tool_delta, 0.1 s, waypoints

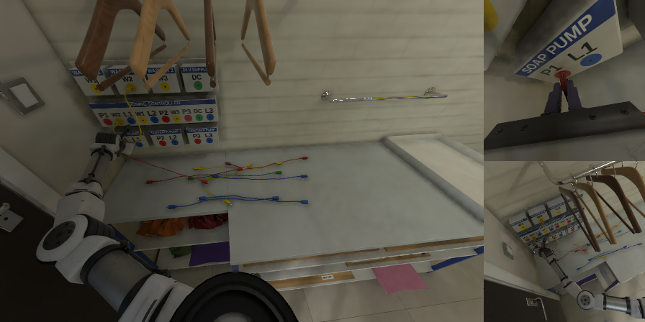R -567 468 620, -42 61 67, 86 50 9, 12. Base. Camera 609, 0 67 75, 100 0 0

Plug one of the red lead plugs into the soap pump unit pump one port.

R510500512500500500488 B500500500
